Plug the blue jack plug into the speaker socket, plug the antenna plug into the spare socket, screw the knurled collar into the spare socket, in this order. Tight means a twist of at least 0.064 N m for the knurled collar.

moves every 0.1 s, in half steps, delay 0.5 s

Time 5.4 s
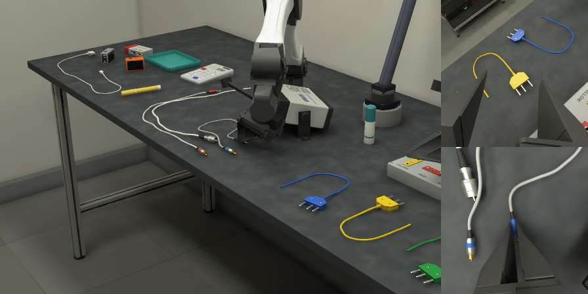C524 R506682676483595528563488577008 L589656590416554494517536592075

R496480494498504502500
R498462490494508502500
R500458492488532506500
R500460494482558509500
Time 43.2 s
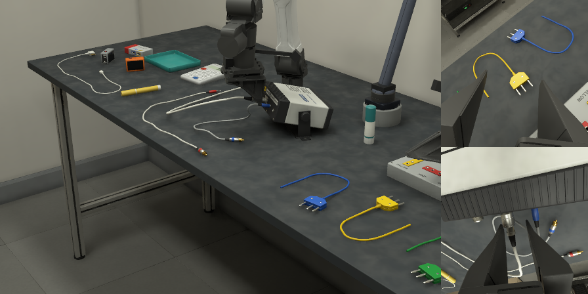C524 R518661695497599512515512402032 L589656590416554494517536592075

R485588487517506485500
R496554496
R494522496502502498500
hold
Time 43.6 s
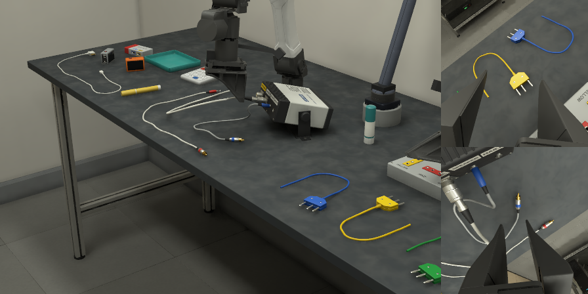C524 R506659680497599489500489401032 L589656590416554494517536592075

hold
R500526502502506498500
R500546506502510496500
R502554508
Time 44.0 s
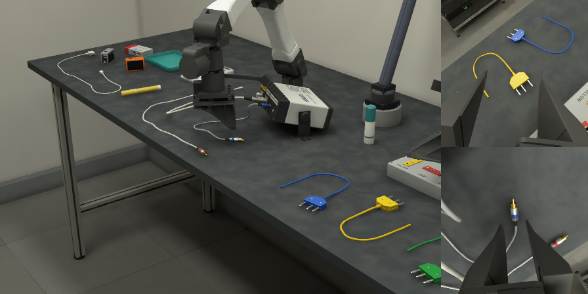C524 R502674677506600500494500400032 L589656590416554494517536592075

R504548506
R502536502
R500528502
hold
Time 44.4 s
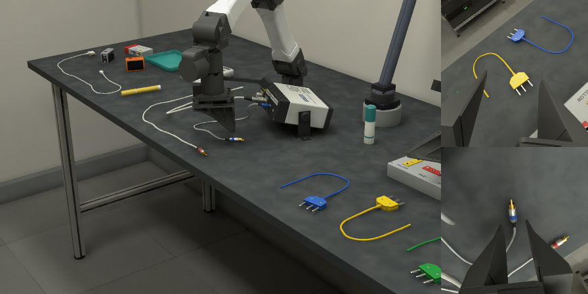C524 R502676676507600499492500400032 L589656590416554494517536592075

R500518502
hold
hold
R502518500502502500468
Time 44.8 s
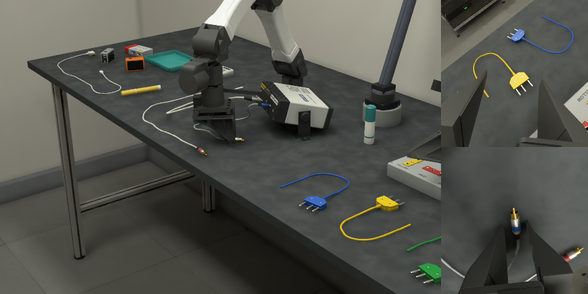C524 R502683677508600500490500400032 L589656590416554494517536592075

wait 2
R498516496
R498504490
R493490480498504500500
R486480460496524502500
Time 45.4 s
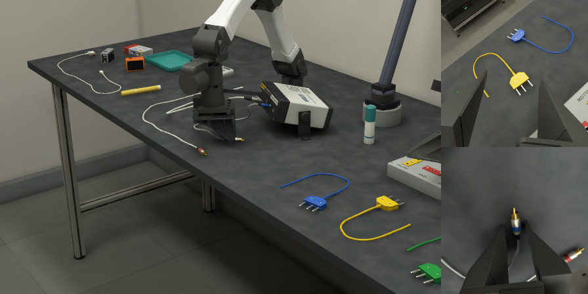C524 R502683678508600501490501401019 L589656590416554494517536592075

R484476445492548504500
R486482439488568506500
R488492442488578506500
R488498446488578506500
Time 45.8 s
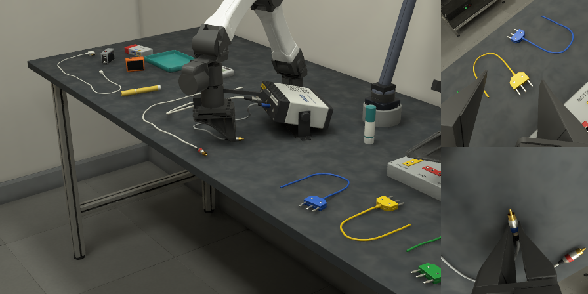C524 R502683677508600501489502401010 L589656590416554494517536592075

R490504452488574506500
R493512462490558506500
R495518472494540504500
R495514482496522502500
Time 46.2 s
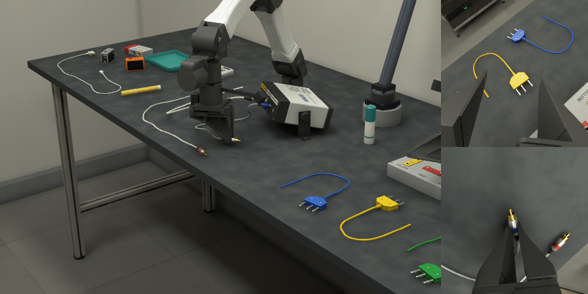C524 R500681669505600495462498407010 L589656590416554494517536592075

hold
hold
hold
R504508502502500500523
